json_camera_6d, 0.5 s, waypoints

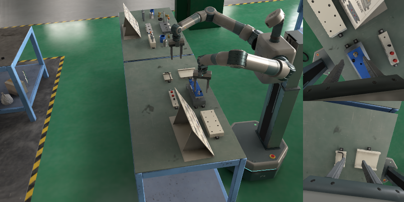R 213 -374 2339, 5 77 63, 99 -12 7, 67. L 371 -81 2044, 5 77 63, -97 -10 20, 76. Base. Camera 1360, -5 -77 -63
{"right": {"position": [0.213, -0.374, 2.339], "rotation": [-0.132, -0.622, 0.772, 0.990, -0.124, 0.069], "gripper": 0.067}, "left": {"position": [0.371, -0.081, 2.044], "rotation": [-0.221, 0.627, -0.747, -0.974, -0.102, 0.203], "gripper": 0.076}, "base": [0.000, 0.000, 0.000]}

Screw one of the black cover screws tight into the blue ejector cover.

{"right": {"position": [0.213, -0.374, 2.339], "rotation": [-0.140, -0.622, 0.771, 0.989, -0.126, 0.078], "gripper": 0.067}, "left": {"position": [0.371, -0.081, 2.044], "rotation": [-0.061, 0.635, -0.770, -0.997, 0.001, 0.080], "gripper": 0.076}, "base": [0.000, 0.000, -0.001]}
